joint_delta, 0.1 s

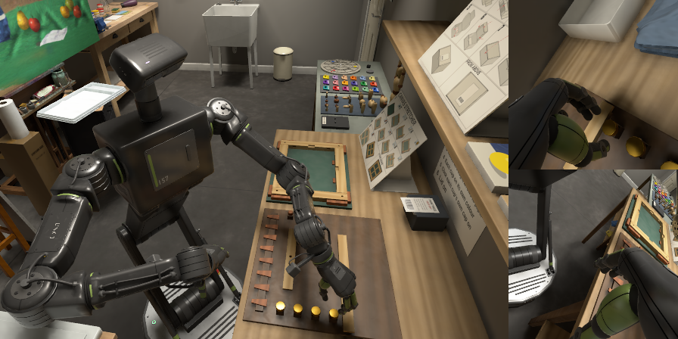R joints 82 45 -90 109 118 -72 -71, 347 -100 154, 0 1 -100, -62 78 0, 96, tips 15 -12 123, 21 106 124, 4 106 125, -13 107 122, -28 104 102. L joints 55 19 -55 79 24 -78 51, 617 111 85, -1 1 -100, -99 -10 0, 36, tips 15 -21 125, 23 -72 126, 6 -72 125, -10 -40 66, -22 -39 60. Torso joints 443. Base. Camera 825 -369 926, -57 54 -61, 70 71 -3

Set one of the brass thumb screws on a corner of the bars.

Rt500500500r500500500 L493488495476487523503501t500500500i500499500m500500499r500500500l500500500 B500500500
